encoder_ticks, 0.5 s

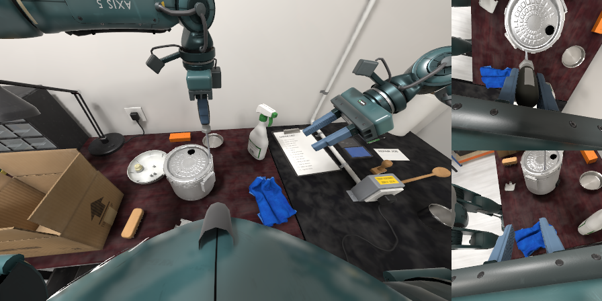R joints 80 81 -69 117 -50 74 -56, 368 -227 329, -1 71 -71, 100 1 0, 42. L joints 119 18 -104 89 -63 86 161, 451 38 346, 1 1 -100, 100 6 1, 28. Torso joints 400. Base. Head -2 47. Camera 108 -4 577, 68 -3 -74, -4 -100 0
2960,2964,1259,3374,1483,2891,1406,42,3399,2251,862,3063,1328,3031,3876,28,400,0,0,2048,2020,2587

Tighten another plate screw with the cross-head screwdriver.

2960,2965,1260,3374,1483,2891,1406,42,3375,2230,837,2899,1321,3061,3859,1,400,0,0,2048,2019,2587
